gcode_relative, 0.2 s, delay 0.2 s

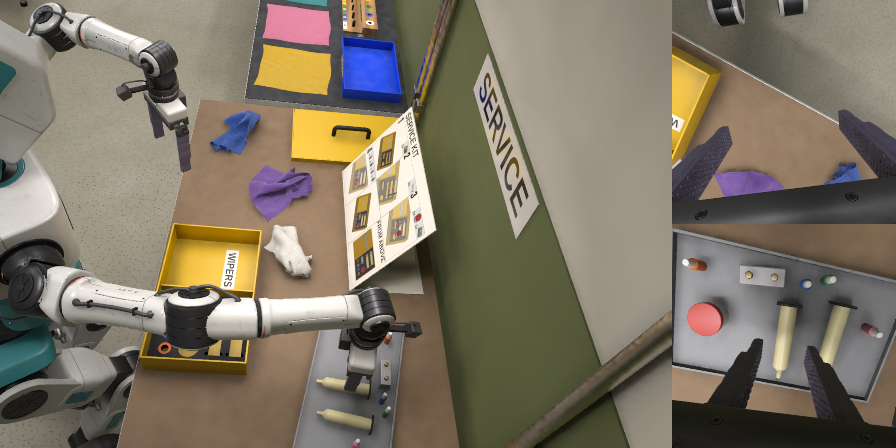R 480 -631 87, 0 0 -100, -71 -71 1, 50. L 437 55 184, 0 0 -100, 0 100 0, 128. Base. Camera 61 -891 1131, 47 44 -77, 78 -61 13

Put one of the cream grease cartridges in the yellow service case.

T1 G91 G1 X-0.1 Y-0.2 Z-25.5 A0.0 B0.0 C0.0 S40.1
